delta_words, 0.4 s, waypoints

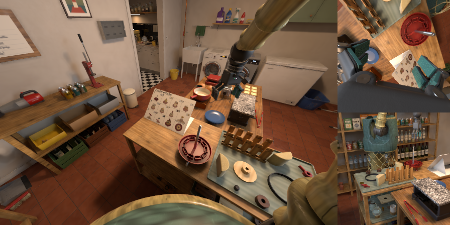R 310 336 534, 0 100 0, -99 0 -14, 112. Base. Head -8 40. Camera 742, 0 64 77, 100 0 0

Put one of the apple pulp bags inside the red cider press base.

R near 1 tipaway 0 B500500357 E501500
